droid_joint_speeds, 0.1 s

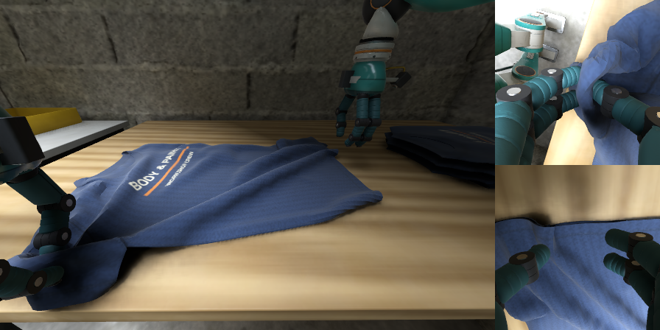R joints 94 60 -72 82 90 -85 -136, 572 -235 80, 0 0 -100, -100 1 0, 47, tips 0 -33 146, 12 32 147, -12 31 147. L joints 63 68 -50 142 -96 94 99, 280 191 46, -13 -3 -99, 96 24 -13, 3, tips 0 18 145, 12 -2 146, -12 -2 145. Torso joints 435. Base. Head 0 28. Camera 195 0 200, 88 0 -47, 0 -100 0

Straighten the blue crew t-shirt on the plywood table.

[-0.06, 0.22, 0.05, 0.49, 0.01, -0.02, 0.37, 0.63, 0.000, 0.000, 0.000, 0.000, 0.000, 0.000, 0.000, 0.000, 0.000, -0.14, 0.01, -0.04, 0.00, -0.14, -0.12, -0.05, 1.00, 0.000, 0.000, 0.000, 0.000, 0.000, 0.000, 0.000, 0.000, 0.000, 0.000, 0.000, 0.000, 0.00, 0.00, 0.00]
